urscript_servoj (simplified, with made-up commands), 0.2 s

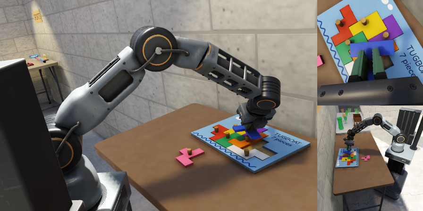R joints 68 50 78 -129 -58 -113, 386 -480 88, 64 16 -75, 26 -97 1, 13. Torso joints 448. Base. Camera -474 -359 502, 92 18 -34, 13 -98 -16
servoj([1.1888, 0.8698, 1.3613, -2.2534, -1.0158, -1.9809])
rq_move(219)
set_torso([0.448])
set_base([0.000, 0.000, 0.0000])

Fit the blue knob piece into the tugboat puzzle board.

servoj([1.2351, 0.9503, 1.2078, -2.3501, -1.1978, -2.0538])
rq_move(255)
set_base([0.000, 0.000, 0.0001])
